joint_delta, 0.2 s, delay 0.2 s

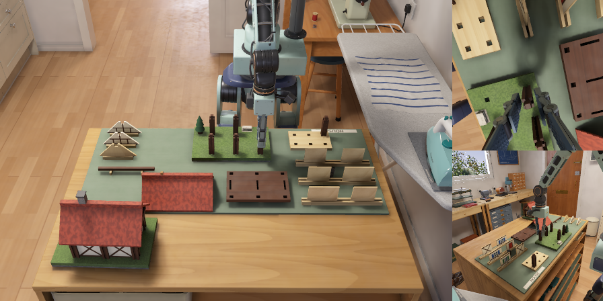R joints 12 27 12 118 -9 35 -85, 453 -10 93, 1 0 -100, 100 2 1, 29. Torso joints 435. Base. Camera 1638 -92 1069, -75 -2 -66, -2 100 0

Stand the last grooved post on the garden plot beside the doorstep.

R504488504500504511497503 B500500500
